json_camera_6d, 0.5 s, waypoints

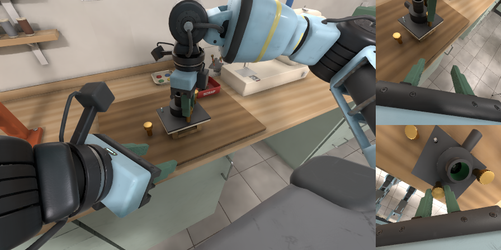R 1 -46 446, 0 71 70, 31 -67 68, 25. L -58 59 291, 39 5 92, 84 39 -38, 56. Base. Head -29 45. Camera 1308, 0 -71 -70
{"right": {"position": [0.001, -0.046, 0.446], "rotation": [-0.952, -0.217, 0.218, 0.308, -0.669, 0.677], "gripper": 0.025}, "left": {"position": [-0.058, 0.059, 0.291], "rotation": [0.374, -0.921, -0.108, 0.840, 0.386, -0.380], "gripper": 0.056}, "base": [0.000, 0.000, 0.000], "head": [-0.498, 0.779]}

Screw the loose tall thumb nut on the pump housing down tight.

{"right": {"position": [0.000, -0.046, 0.446], "rotation": [-0.143, -0.691, 0.709, 0.990, -0.099, 0.103], "gripper": 0.020}, "left": {"position": [-0.058, 0.059, 0.291], "rotation": [0.374, -0.921, -0.108, 0.841, 0.386, -0.380], "gripper": 0.056}, "base": [0.000, 0.000, 0.000], "head": [-0.497, 0.779]}
